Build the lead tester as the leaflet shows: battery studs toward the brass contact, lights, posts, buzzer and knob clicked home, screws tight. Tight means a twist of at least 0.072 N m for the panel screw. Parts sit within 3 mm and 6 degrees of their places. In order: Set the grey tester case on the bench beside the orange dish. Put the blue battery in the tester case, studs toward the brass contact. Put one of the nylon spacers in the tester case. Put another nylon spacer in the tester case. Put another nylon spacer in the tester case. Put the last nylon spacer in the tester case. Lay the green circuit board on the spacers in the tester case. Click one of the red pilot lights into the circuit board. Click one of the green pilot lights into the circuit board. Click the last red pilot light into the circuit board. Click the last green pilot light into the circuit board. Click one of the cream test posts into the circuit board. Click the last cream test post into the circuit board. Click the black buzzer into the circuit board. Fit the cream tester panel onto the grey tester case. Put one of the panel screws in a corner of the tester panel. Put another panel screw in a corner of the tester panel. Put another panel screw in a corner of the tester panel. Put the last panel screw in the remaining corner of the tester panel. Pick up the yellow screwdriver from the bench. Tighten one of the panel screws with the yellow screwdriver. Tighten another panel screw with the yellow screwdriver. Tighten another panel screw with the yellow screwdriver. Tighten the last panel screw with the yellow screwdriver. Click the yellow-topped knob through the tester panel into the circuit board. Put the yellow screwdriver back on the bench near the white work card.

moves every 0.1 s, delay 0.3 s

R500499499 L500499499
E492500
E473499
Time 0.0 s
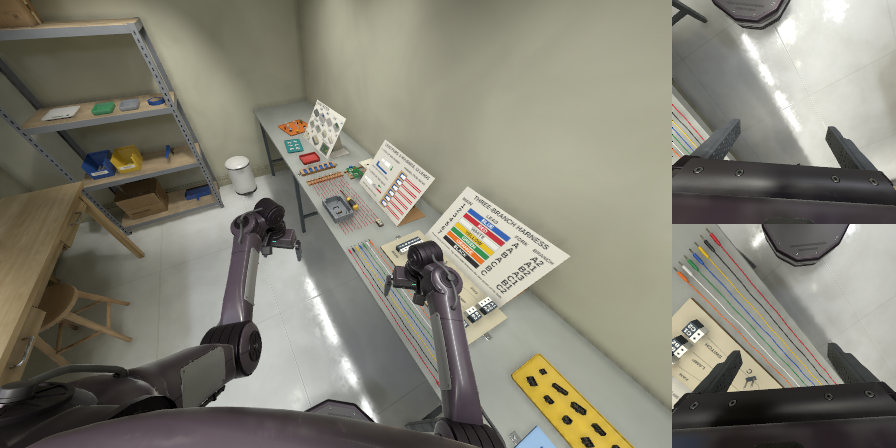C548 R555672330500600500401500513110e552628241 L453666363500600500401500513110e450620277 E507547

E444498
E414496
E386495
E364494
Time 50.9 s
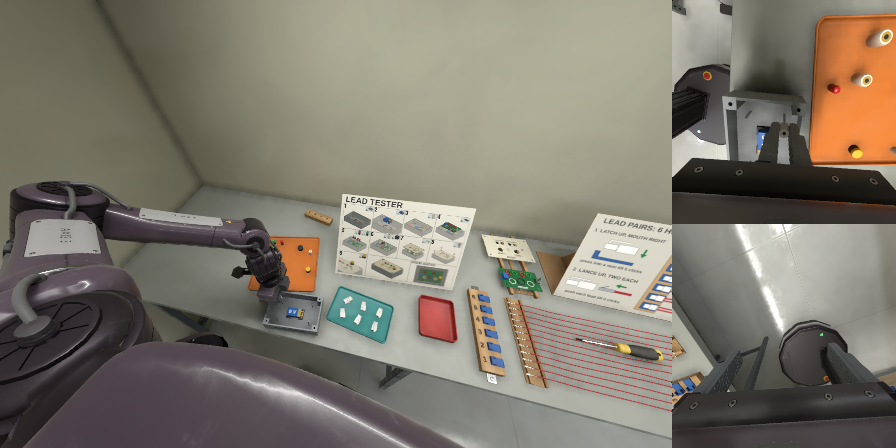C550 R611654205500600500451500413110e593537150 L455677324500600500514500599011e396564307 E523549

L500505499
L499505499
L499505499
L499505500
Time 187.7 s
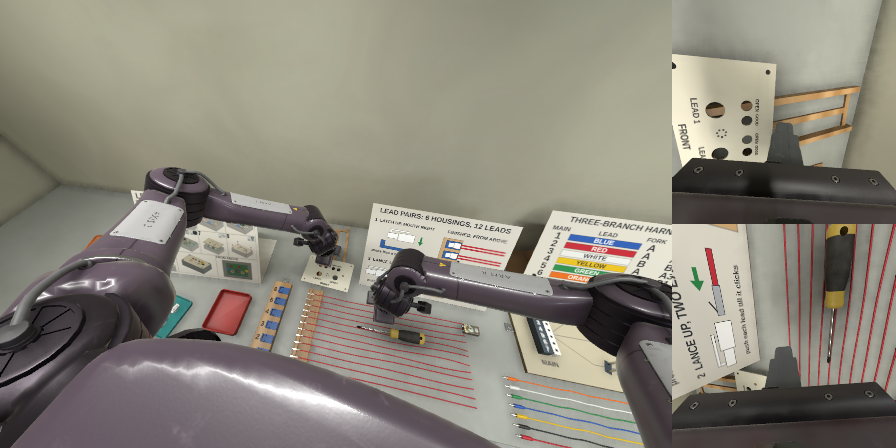C551 R531671313505596529484529406000e596577271 L494681360510593536524462589000e427573322 E520550

R482507534501504500500 L465494486496500501500
R486505526501503500500 L473496488497500501500
R491503517 L483497492
R495502510 L490497495499500501500
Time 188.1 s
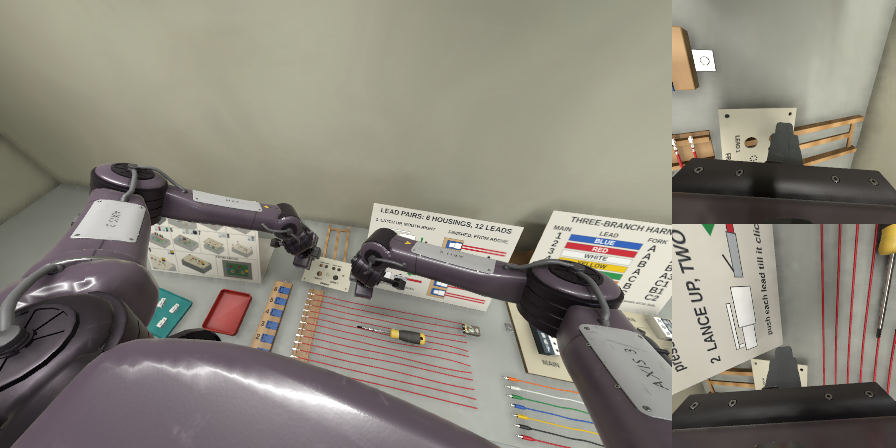C552 R522675330507596528478529407000e581581278 L476678353508595531524468592000e413567317 E520550

L496498497
R501500500
hold
R500499498500501500500
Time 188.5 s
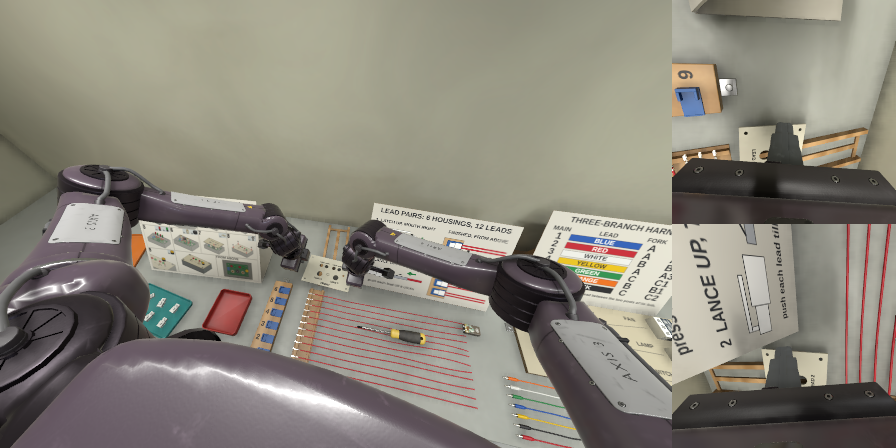C551 R518677338508596529476530407000e572582281 L469677351507596529525470592000e406565313 E520550

L500499499
hold
hold
R500502499 L501502499
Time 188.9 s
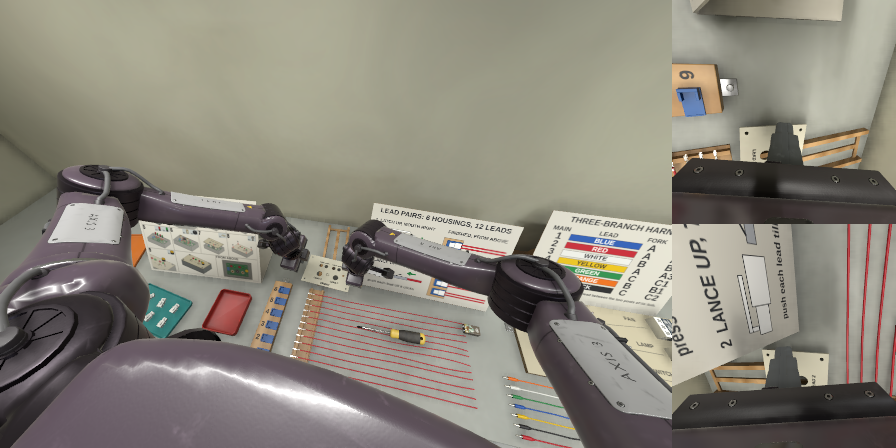C551 R518677338508596528476530408000e572582281 L469677351507596529525471592000e406565313 E520550

R500506499 L501505499
R499511499500500501500 L500511499500501500500
R498514499e492504500 L500515499500501499500
R499516499 L501516498
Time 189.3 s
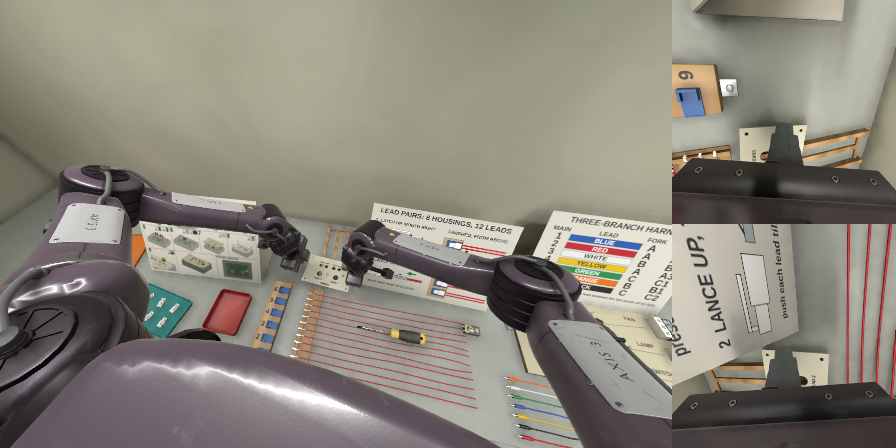C551 R518678338508596528476530408000e571582281 L469678351507596529525471592000e406565313 E520550

R500515499 L500514499
R500511498 L500511498
R501506498 L501506498
R501503499 L501503499
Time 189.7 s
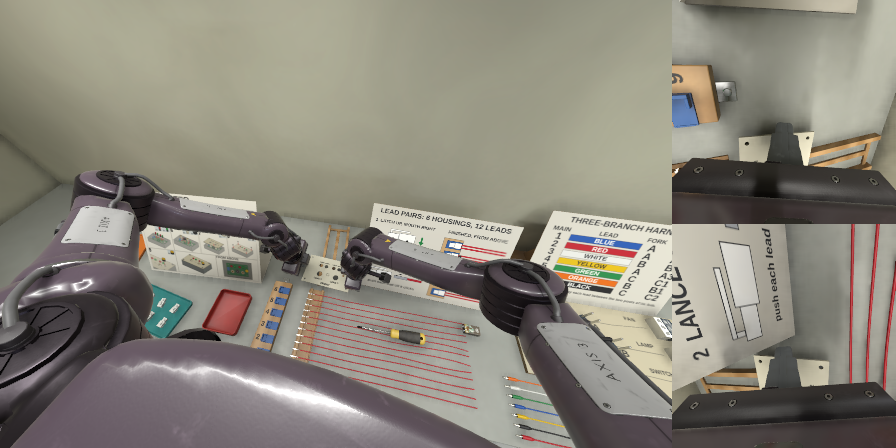C551 R517685338507596528475529408000e569584280 L469684351508596528525471592000e408568314 E520550

L500500499
hold
hold
R498499499501501500500 L503499498e506499504
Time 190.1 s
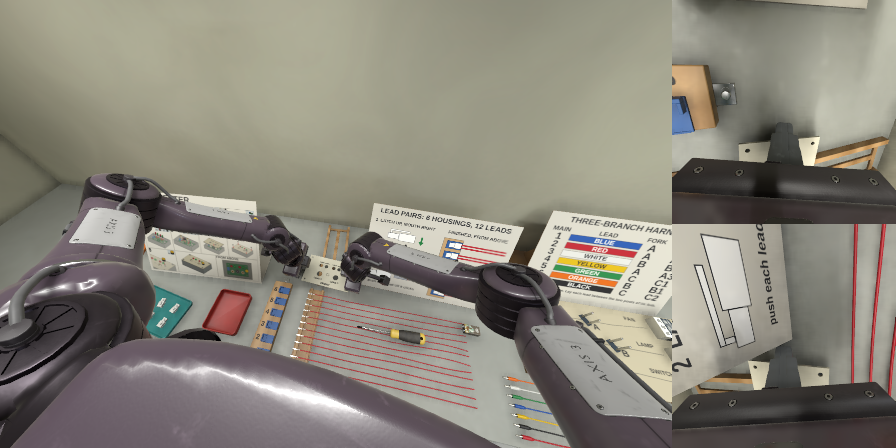C551 R517687338507596528475529408000e568586280 L469687351508596528525471592000e409570314 E520550

R496499499 L506499497501500500500
R495499500 L507499497
R494498500 L506499497
R493498500
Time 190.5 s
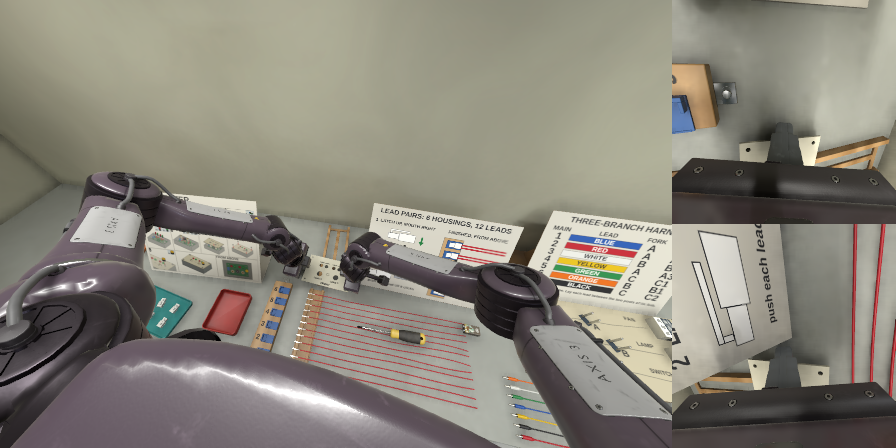C551 R516687338508595529475530408000e567586280 L470687351508596529525470592000e410570315 E520550

hold
L507499497
hold
hold
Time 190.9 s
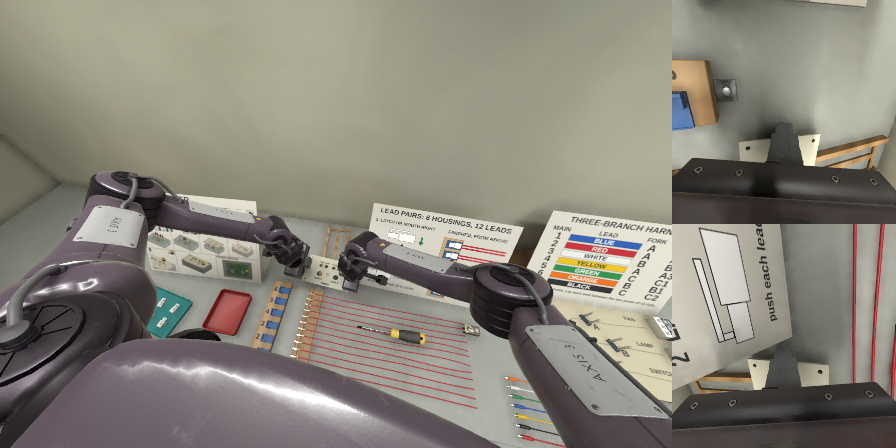C551 R516687338509595529475530408000e565587280 L470687351507595530525470592000e411570315 E520550

R493494499 L507495497
R493489499 L507489497
R494480499 L507480498
R494472498 L507472497
R494468495500500502500 L507468493
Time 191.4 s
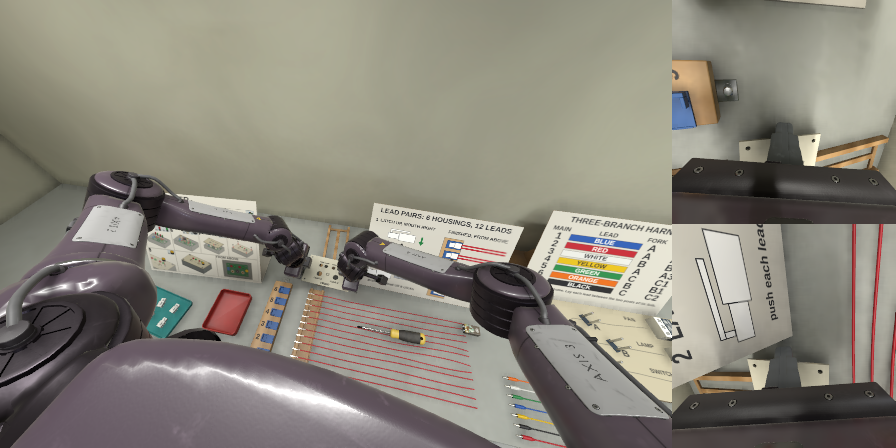C551 R516686338510595529475530408000e566586280 L470686350506595529525470592000e411570315 E520550

R493469488500501502500 L507470488500502499500
R492478473501503502500e510494500 L507479477499505499500
R491488459501505502500 L507488466499507498500
R490493452500506502500 L507492460500507498500e489498492
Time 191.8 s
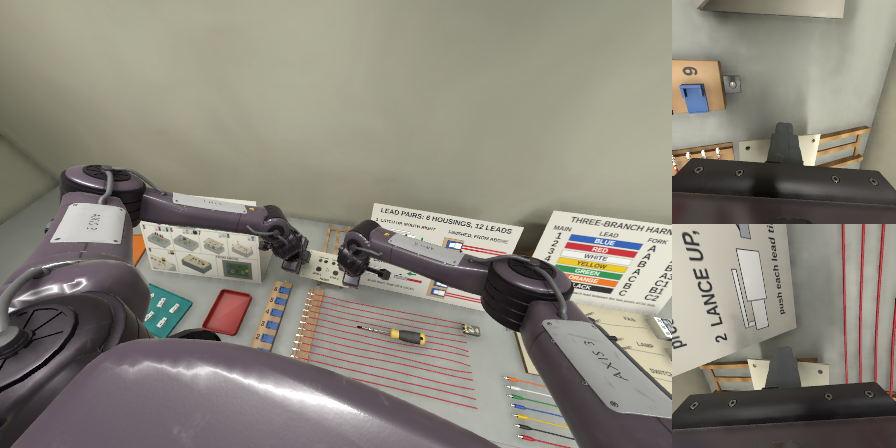C551 R516675337510595528474530408000e569582281 L470675349506595530525470592000e406565313 E520550

R490495451500507502500e504503497 L507494458500507498500e491499494
R490495452501506503500e499491504 L507496458499508497500e491498492
R490495454501506503500e494484508 L507496459499508497500
R491496459500505502500e489482510 L507496463499507498500
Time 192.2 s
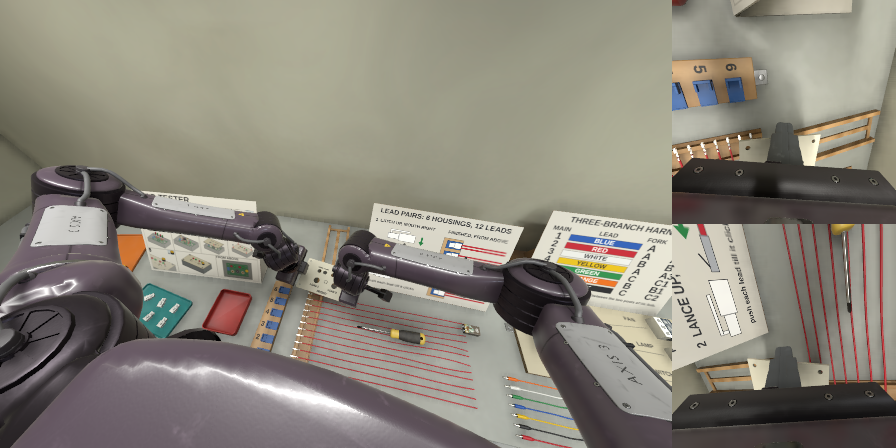C551 R515671319513595527466530411000e574583280 L470671336508595529533470589000e401563310 E520550

R492497465500504502500e487483509 L507497468499506498500
R493497476500503502500e489488506 L507497476
R494497486500502502500e492491504 L507497484499503498500
R495498494 L507498490
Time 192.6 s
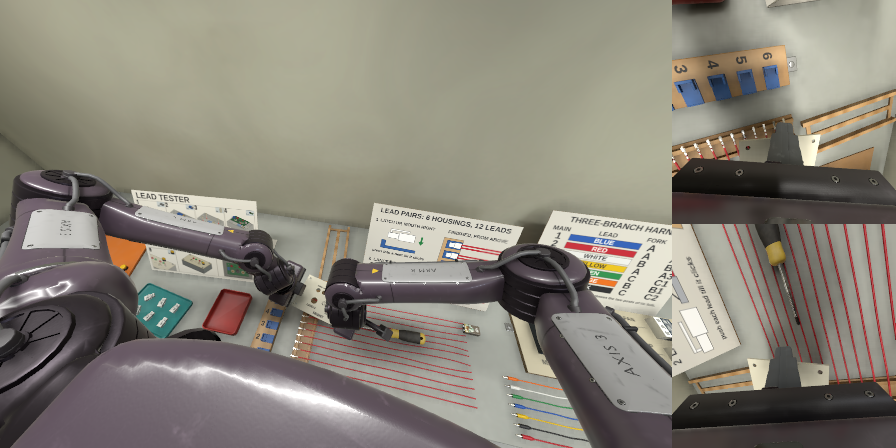C551 R514670300515595527459530414000e572577283 L470670321511595528542470586000e398563307 E520550

hold
hold
hold
B499501500
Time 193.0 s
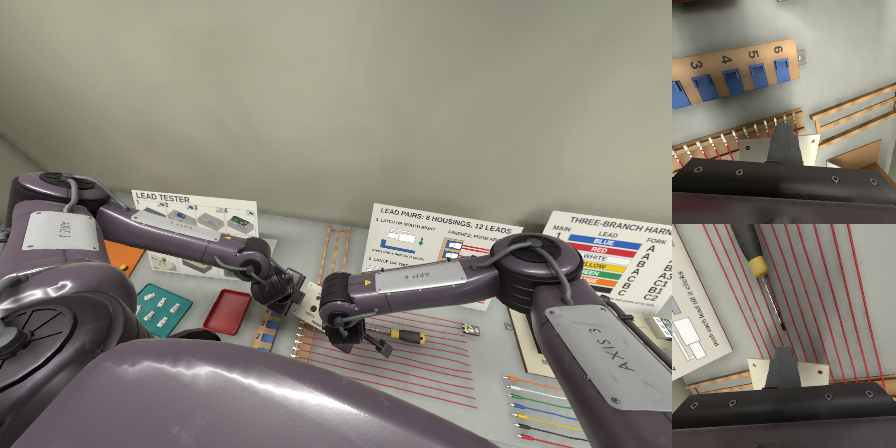C551 R513670295515595526456530415000e569574285 L471669316511595528544470585000e397563306 E520550

B497506502
B494513504
B491520506
B487526508
B484533510
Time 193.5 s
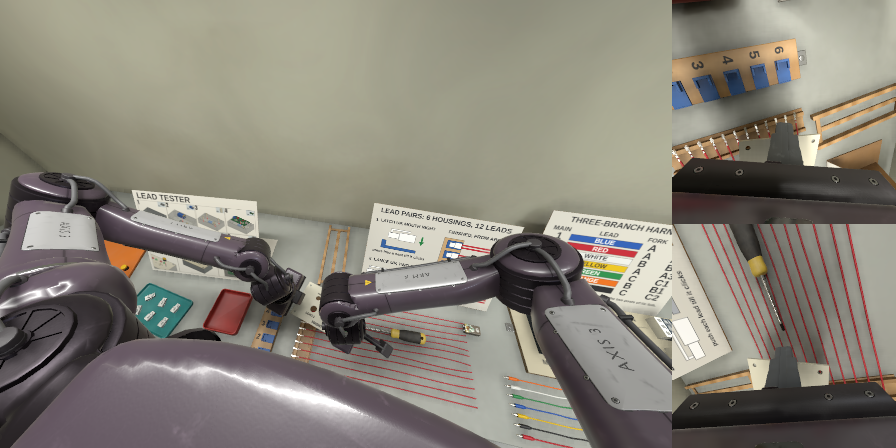C551 R513670295515596525456530415000e568574285 L470669316511595528544470585000e396563306 E520550

B481538512
B479543513
B477547515
B475550516
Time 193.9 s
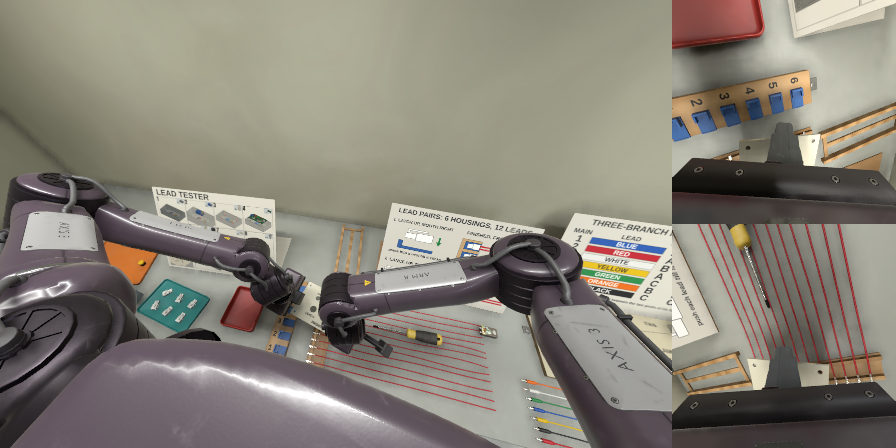C551 R512670294515596525456530415000e567574285 L470669316511595528544470585000e396563306 E520550

B474553517
B473556517
B471557517
B471558518
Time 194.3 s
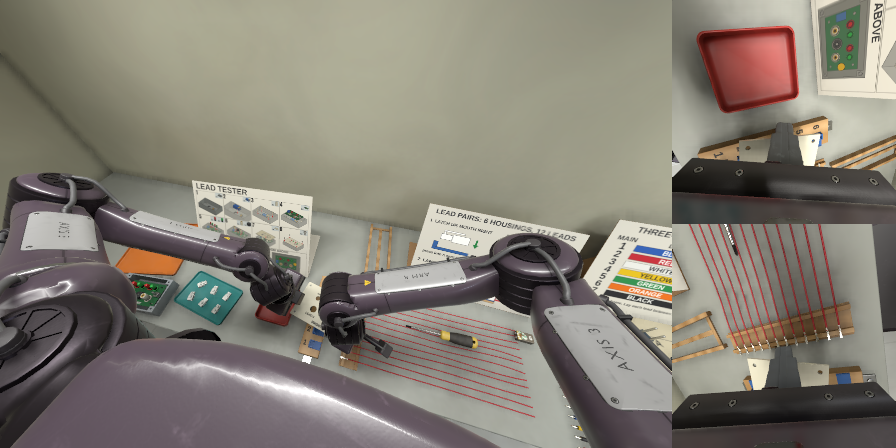C551 R513670294515596525456530415000e564574285 L470669316511595528544470585000e392563305 E520550

B472557518
B472556518
B472555517
B474552516
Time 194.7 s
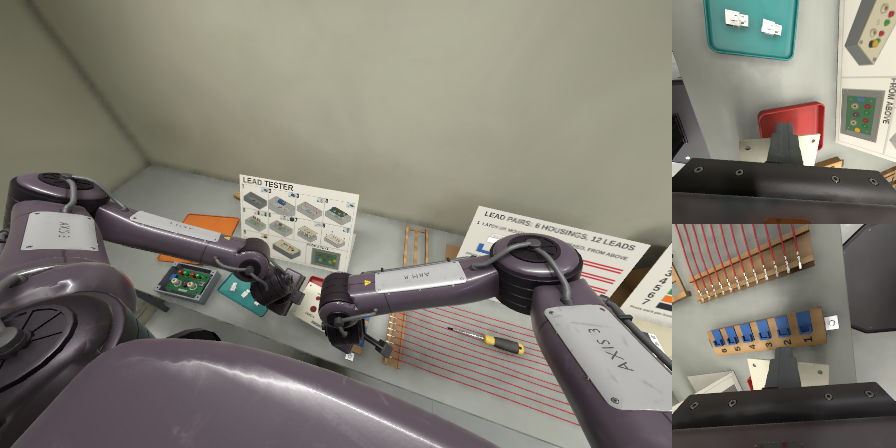C551 R513670294515595525456530415000e568574285 L471670316511595528544470585000e397563306 E520550

B476548515
B478544514
B481540512
B484535511
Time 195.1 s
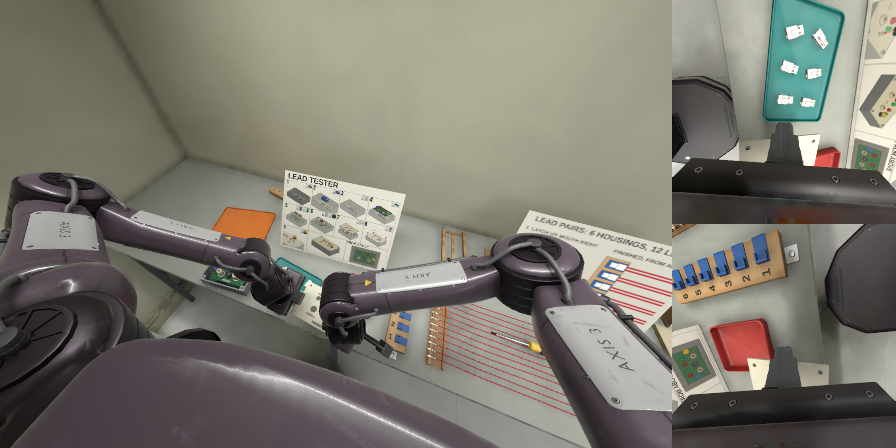C551 R513670294516595525456530415000e569574285 L471670316511595528544470585000e397563306 E520550

B486529509
B489522507
B492516505
B495509503
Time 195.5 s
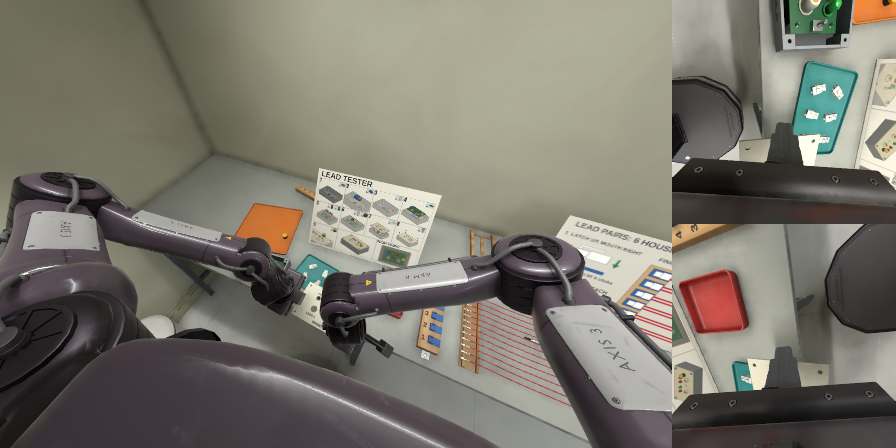C551 R514670295516595525456530415000e570574285 L471670316511595528544470585000e398563307 E520550

B499504501
B506507503
B513517507
B520528511
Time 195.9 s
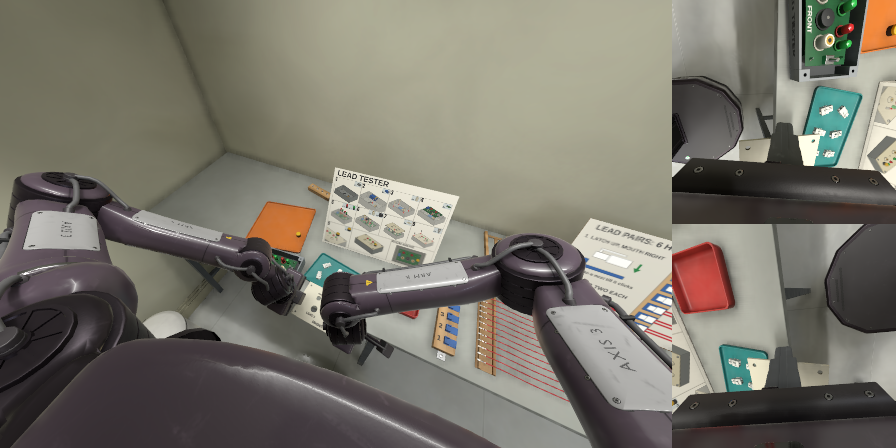C551 R514670295516595525456530415000e570574285 L472670316512595528544470585000e398563307 E520550

B526538515
B531545518
B534549520
B535550520
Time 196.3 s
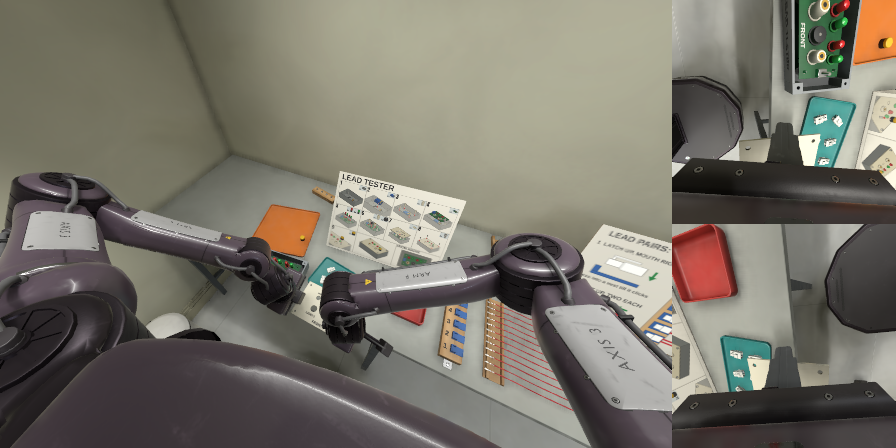C551 R512670296515595526456530415000e566574287 L470669317511595528544470585000e395563308 E520550

B534549520
B532545518
B528539516
B522532513
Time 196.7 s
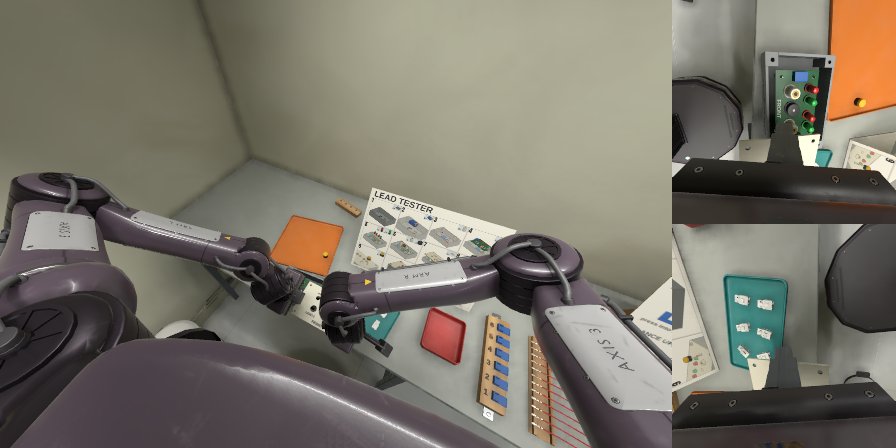C551 R513670295516596525456529415000e569574284 L471670316511595528544470585000e397563306 E520550

B515522510
L508497493499501498500 B508512505
hold
L508497493
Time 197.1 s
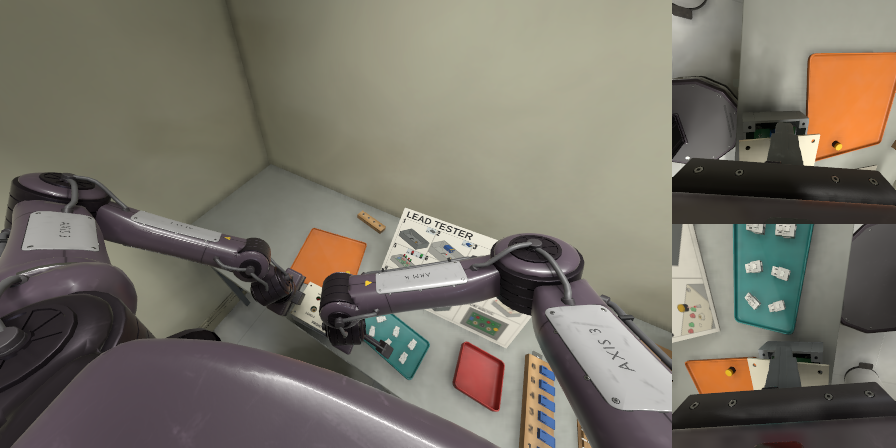C552 R514670294516596525456529415000e570573283 L471670315512595528544470585000e398563305 E520550

hold
hold
hold
hold
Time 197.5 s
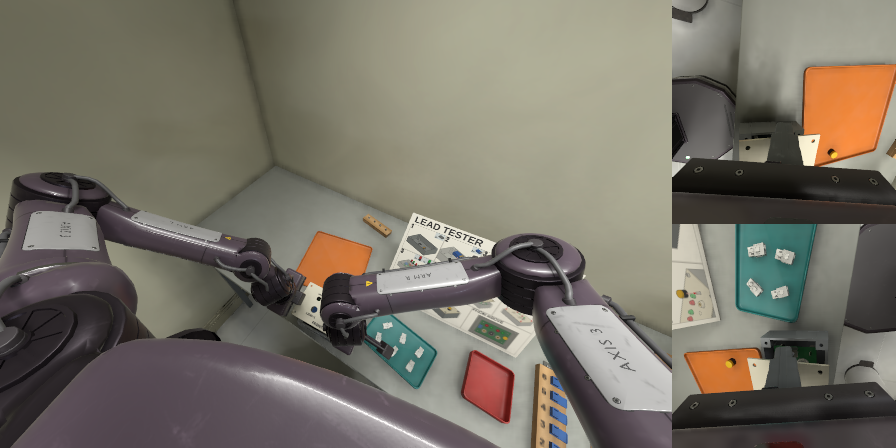C551 R513669294515595525456530415000e569574285 L471669316512595528544470585000e397563306 E520550

hold
hold
hold
hold
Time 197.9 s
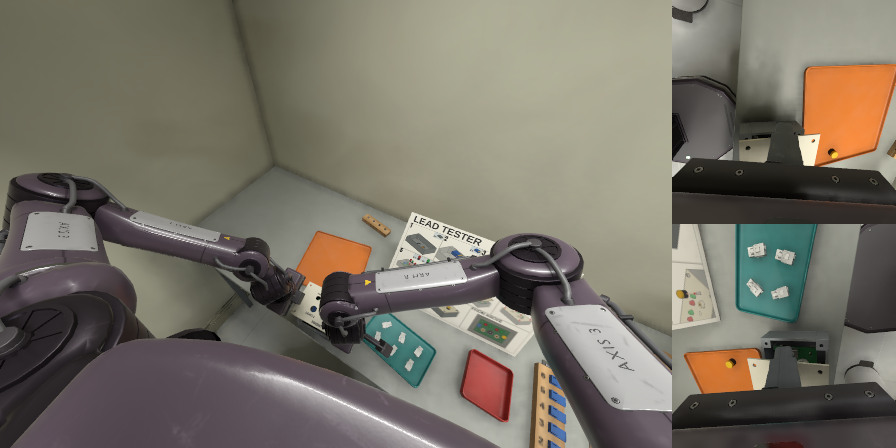C551 R513670295515596525456529415000e569574285 L471670316512595528544470585000e397563306 E520550

hold
hold
R497499500 L508499494
R499500498e500493502 L511501493
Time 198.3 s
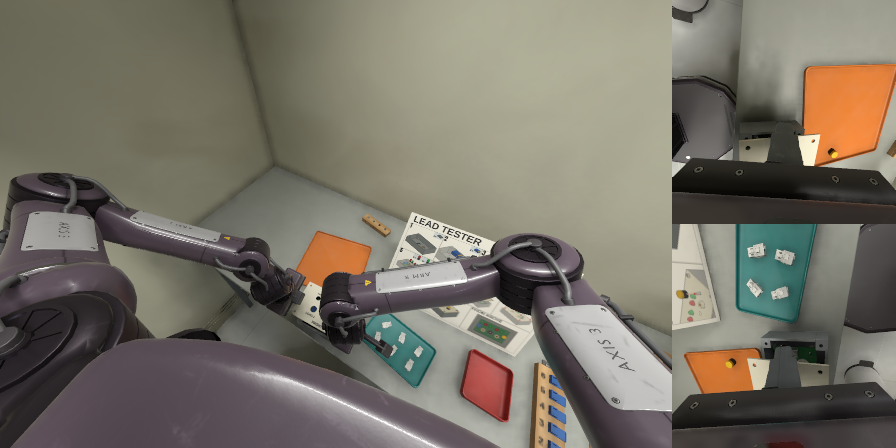C551 R513670295515596525456530415000e569574285 L471669316512595528544470585000e397563306 E520550

R502503496e499489503 L514503492
R503506496e502494501 L515505491
R500506498 L512506492
R497504500 L508505494
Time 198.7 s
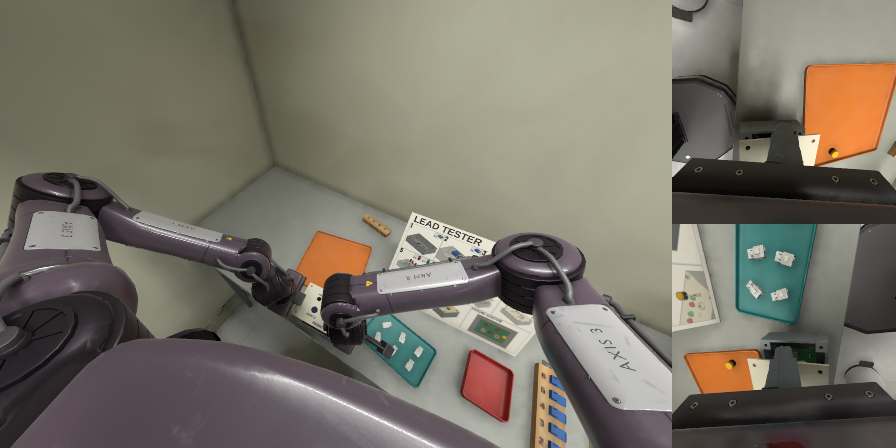C551 R514670294516595525456530415000e569571285 L472670315512595528544470585000e399564308 E520550

R495501501502501502500
hold
hold
hold
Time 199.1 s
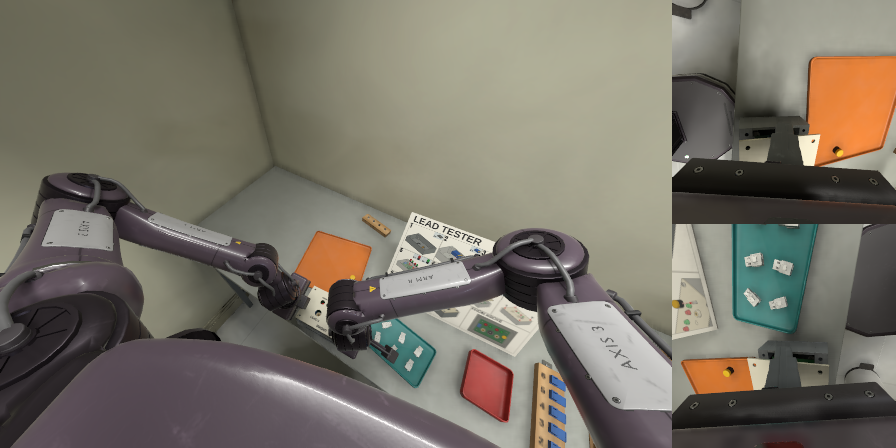C551 R516673292515595525456530415000e569572285 L474673314512595528544470585000e401566309 E520550

R495502502501499502500 L506501496
R495505502 L506503496
R495506502 L506505496
R495506502 L506506496
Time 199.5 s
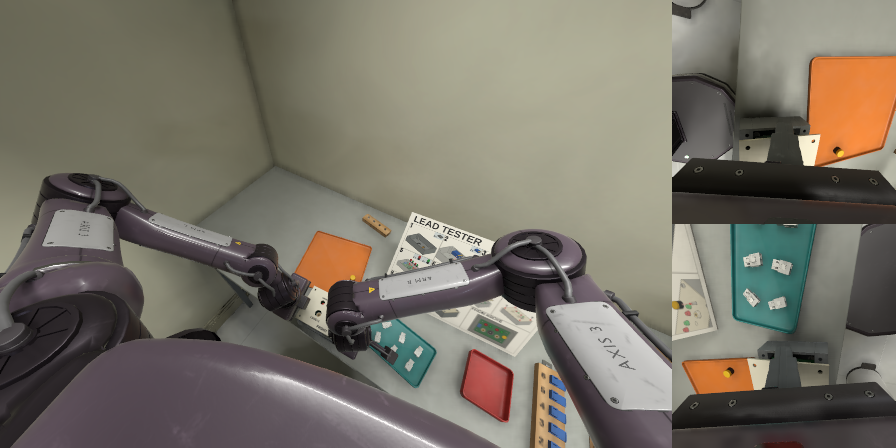C551 R516673293516595526456530416000e569572285 L474673314512595528544470585000e401566309 E520550

R495505501 L506506496
R494504501 L506504496
R494502501
L506499495
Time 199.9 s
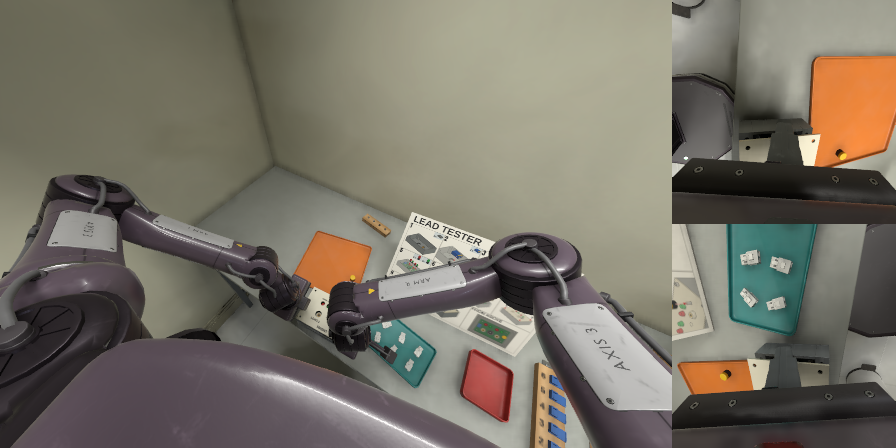C551 R516676293516595526456530415000e569574285 L474676314512595528544470585000e402567310 E520550

R495498501
hold
L506499496
R495500501 L506501496
R495503501 L506503495
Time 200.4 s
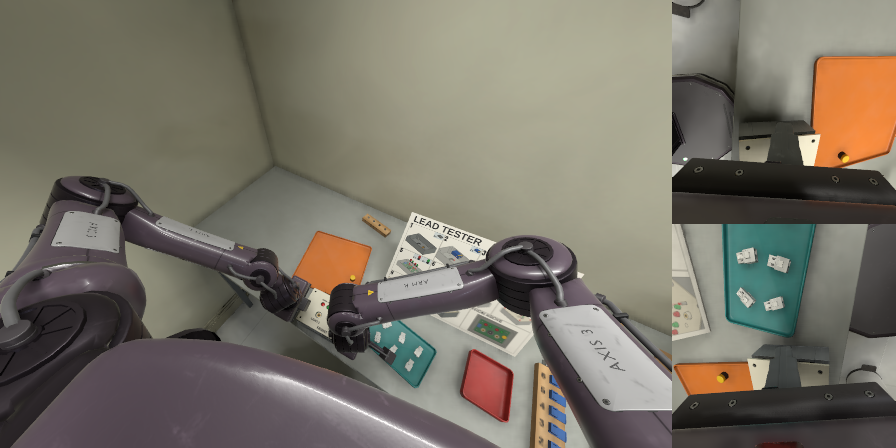C551 R516678293516595526456530415000e568575285 L474678315512595528544470585000e402568310 E520550

R495504501 L506504495
R494503501 L506504495
L506502496
hold
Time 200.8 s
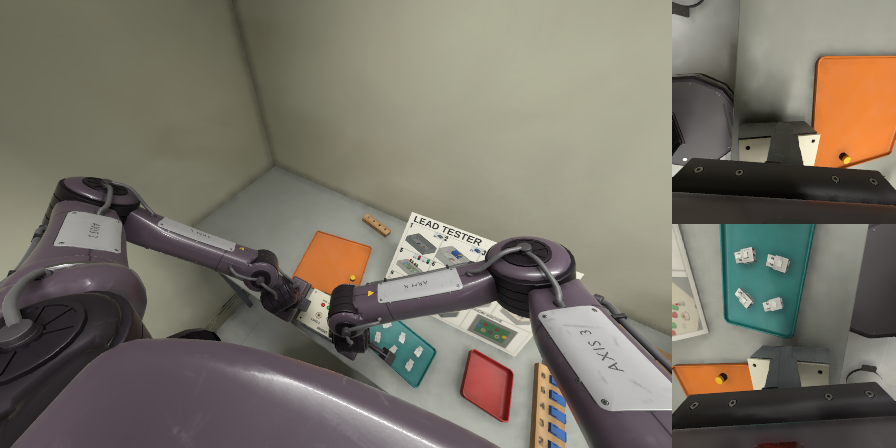C551 R516679293516595526456530415000e568575284 L474679315512595528544470585000e402568310 E520550

hold
R497500500 L503502497
R500500499 L500502499
R504499497 L497502500e493502493
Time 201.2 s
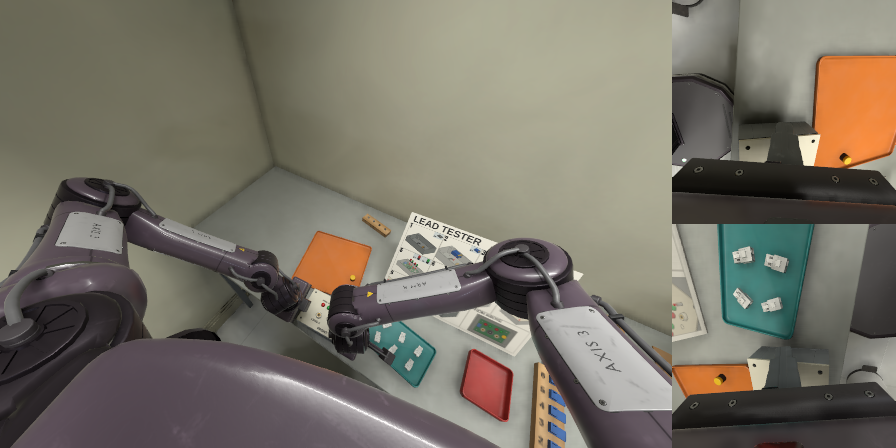C551 R516680293516595526456530415000e568576285 L474679315512595528544470585000e403569311 E520550

R506499496 L494502502e491502492
R504499497 L495501501
hold
hold
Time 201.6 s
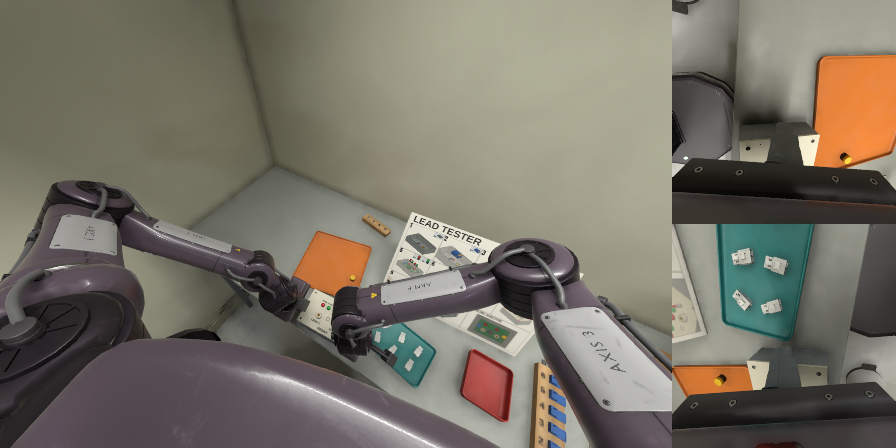C551 R517680292514595527456530416000e570576284 L473680315513595527544470585000e400569308 E520550

hold
R501498499499500501500 L500498499499500501500
R500496498497500502500 L500496499497500502500
R500493497494500504500 L500494498495500503500
R500491497491500505500 L500491497492500504500
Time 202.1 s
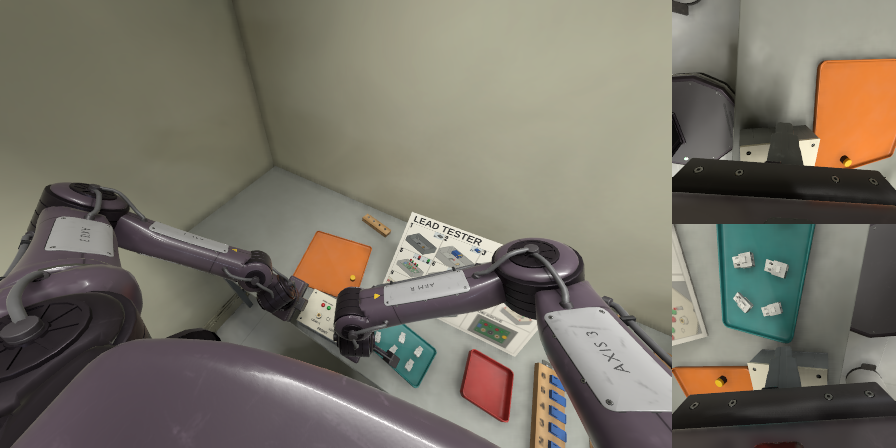C551 R518680292514595527456530416000e571575284 L472680315513595527544470585000e399569307 E520550

R500489495488500506500 L500488496489500506500
R502487492487500507500e520488496 L499486496488500507500
R512487486489500506500 L498486496489499506500
R522489480493500504500 L498488496491499505526
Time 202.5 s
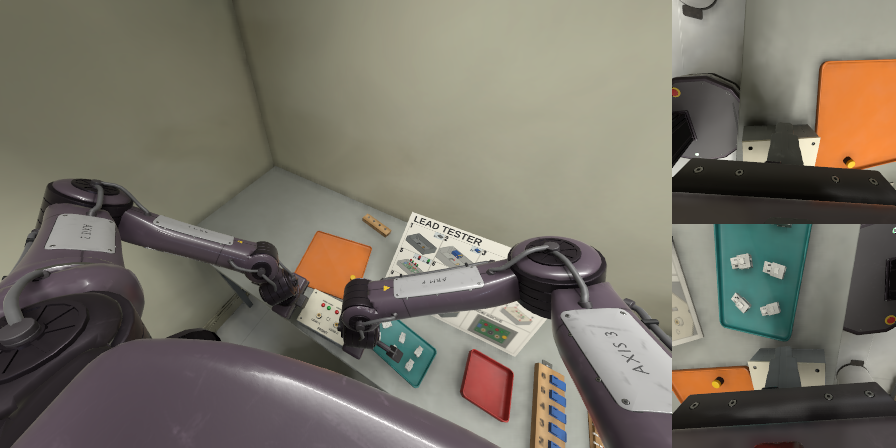C551 R518677291509598518454520413000e576573283 L472677315510598519545479587000e401568309 E520550

R531494473496500502500 L499489497495500504500
R538498469 L501490498
R541500468e538492476 L501494498499500500500
R541501468e539491472
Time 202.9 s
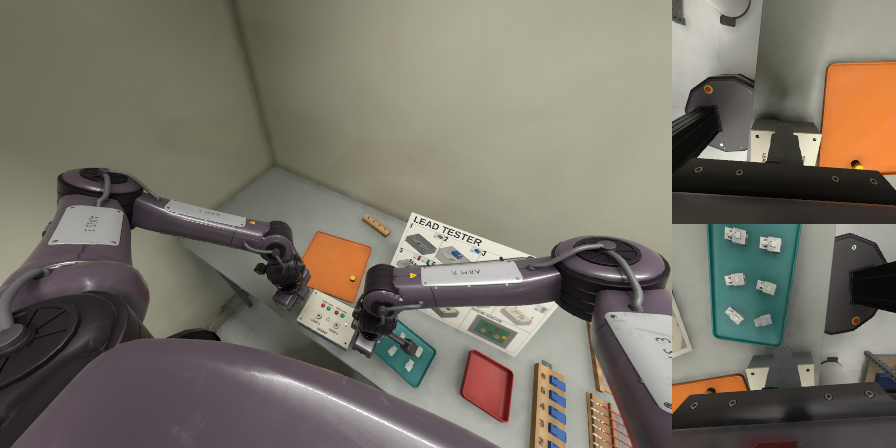C551 R522672286501600502453502412000e587569279 L471672313501600503545497589000e406566313 E520550

R541500468e538491467
R541500468e540496457
R540500469e543506441
R540500468e541510426
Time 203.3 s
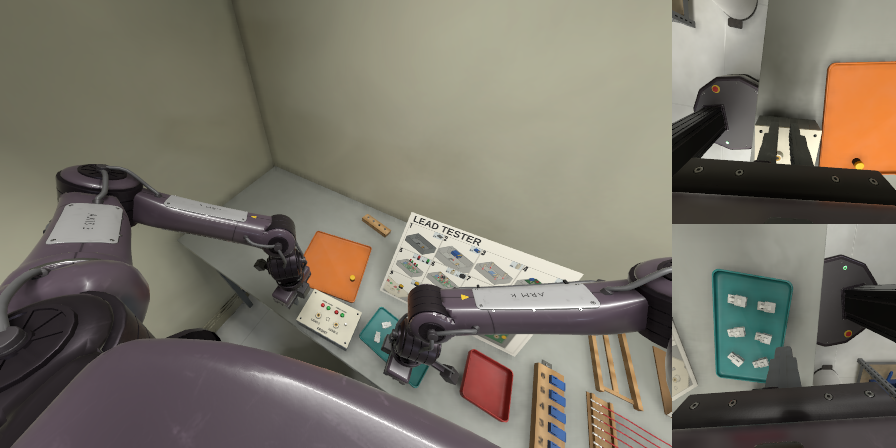C551 R542672270500600501454501411000e608565265 L471669313500600500545500589026e406565314 E520550

R541501468e533505418
R541501468e524496416
R541500468501500500500e512487417
R541500468e502481421
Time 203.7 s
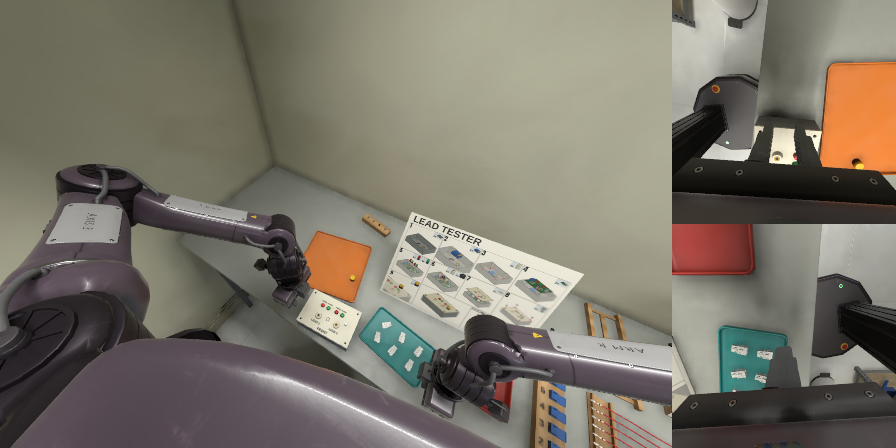C551 R557672258500600501454500411000e622567243 L471669313500600500545500589026e406565314 E520550

R541500468e493479428
R540500469e487480435
R539497469e481480440
R538493467e476478445
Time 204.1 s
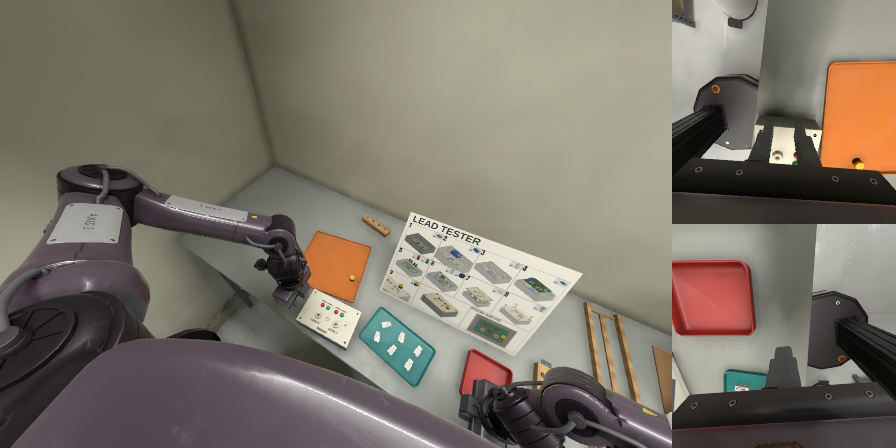C551 R576672245500600501454501411000e628562206 L471670314500600500545500589026e405565314 E520550

R536487465e471478449
R532481466500499499500e467478454
R527476466e463478458
R524474469
